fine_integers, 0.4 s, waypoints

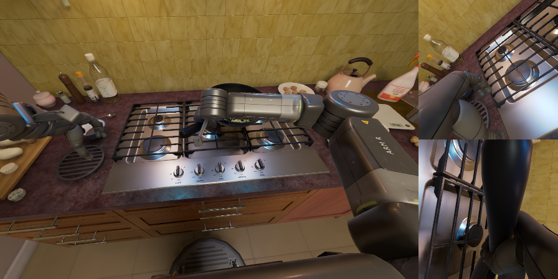R 516 -67 141, 33 -50 -80, 66 73 -19, 0, tips 15 41 122, 18 51 123, 3 57 126, -12 66 121, -28 53 108. L 384 293 222, -1 0 -100, -100 0 1, 68, tips 15 -5 125, 24 -88 125, 7 -89 126, -10 -41 66, -22 -39 59. Base. Head -6 48. Camera 73 -7 555, 66 -7 -75, -10 -99 0
51615,-6719,14105,8571,24354,-5265,0,1546,4087,12196,1754,5132,12316,323,5724,12550,-1209,6597,12135,-2833,5334,10781,38443,29311,22192,22175,-22197,-81,6800,1550,-527,12451,2392,-8779,12539,670,-8874,12561,-991,-4066,6557,-2169,-3942,5928,0,0,0,-1038,8383

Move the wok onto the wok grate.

52885,915,14543,9318,23440,-5760,0,1540,6688,10995,1985,3686,11616,451,4502,11852,-1209,5602,11736,-2600,5290,10749,38397,29393,22281,22203,-22225,26,6821,1545,-556,12452,2389,-8797,12538,664,-8950,12556,-994,-4144,6566,-2164,-3945,5868,-2,-14,-1,-1039,8380
